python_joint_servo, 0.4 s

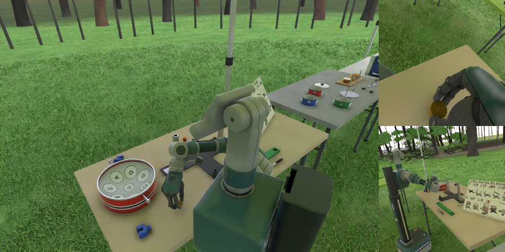R joints 35 62 -44 125 101 -78 -43, 320 -123 49, -18 -2 -98, -13 99 0, 22, tips 15 27 125, 24 63 126, 6 65 125, -10 41 57, -22 41 52. Torso joints 612. Base. Camera -67 403 822, 46 -72 -52, -85 -53 -1
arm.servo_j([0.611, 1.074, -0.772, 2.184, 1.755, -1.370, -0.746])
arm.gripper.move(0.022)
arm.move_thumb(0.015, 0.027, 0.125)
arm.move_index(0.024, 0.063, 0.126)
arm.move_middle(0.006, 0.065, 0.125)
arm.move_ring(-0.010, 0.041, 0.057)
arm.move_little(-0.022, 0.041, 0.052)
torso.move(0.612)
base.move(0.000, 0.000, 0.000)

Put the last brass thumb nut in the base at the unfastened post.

arm.servo_j([0.609, 1.077, -0.770, 2.183, 1.758, -1.369, -0.750])
arm.gripper.move(0.008)
arm.move_thumb(0.016, 0.043, 0.120)
arm.move_index(0.023, 0.055, 0.123)
arm.move_middle(0.006, 0.058, 0.122)
arm.move_ring(-0.010, 0.043, 0.056)
arm.move_little(-0.022, 0.042, 0.051)
base.move(0.033, -0.045, -0.169)
